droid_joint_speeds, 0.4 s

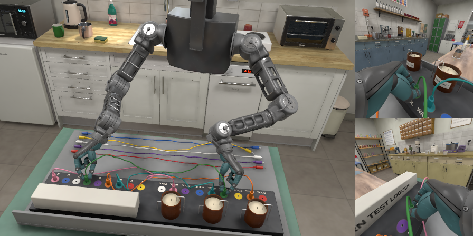R joints 42 21 -35 74 -1 -64 102, 766 -246 79, 55 30 -78, 52 -86 3, 1, tips 17 36 124, 16 58 125, 7 45 62, -10 43 56. L joints 44 41 -58 98 3 -83 132, 662 265 73, 61 -15 -78, -33 -94 -7, 0, tips 20 -37 124, 16 -59 125, 6 -45 63, -10 -44 55. Torso joints 493. Base. Camera 1387 269 899, -78 -21 -59, -28 96 3

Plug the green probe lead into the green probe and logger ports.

[0.06, -0.03, 0.03, -0.09, 0.14, -0.05, -0.10, 1.00, 0.000, 0.000, 0.000, 0.000, 0.000, 0.000, 0.000, 0.000, 0.000, 0.000, 0.000, 0.000, 0.00, 0.00, 0.00, 0.00, 0.00, 0.00, 0.00, 1.00, 0.000, 0.000, 0.000, 0.000, 0.000, 0.000, 0.000, 0.000, 0.000, 0.000, 0.000, 0.000, 0.000, 0.000, 0.000, 0.000]
